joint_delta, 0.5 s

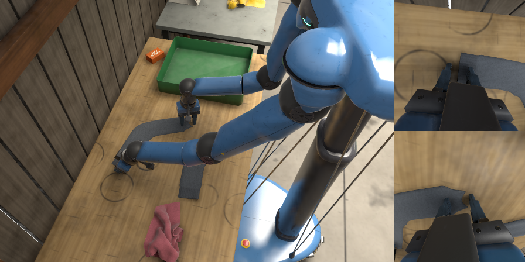R joints -8 2 80 0 -81 75, 446 -165 14, 3 1 -100, -92 -39 -3, 45. L joints -8 28 39 8 -37 -8, 664 120 21, 49 -15 -86, -20 -98 5, 39. Torso joints 812. Base. Camera 208 745 1222, 13 -58 -81, -98 -21 0

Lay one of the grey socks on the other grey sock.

R500498504500495501501 L501502494504503496500 B500500500
